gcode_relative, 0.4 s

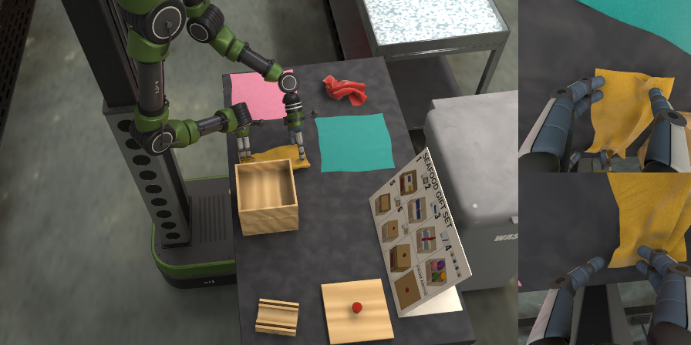R 240 -49 25, 0 -7 -100, 4 -100 7, 46, tips 0 -9 145, 12 54 147, -12 54 147. L 433 -60 27, 1 -12 -99, 15 -98 12, 66, tips 0 75 145, 12 -8 147, -12 -8 147. Base. Camera 300 -1272 1566, -1 58 -81, 99 -8 -7

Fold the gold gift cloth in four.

T1 G91 G1 X0.0 Y0.2 Z-5.6 A0.0 B0.0 C0.0 S46.8
T2 G91 G1 X-0.1 Y-0.6 Z-5.9
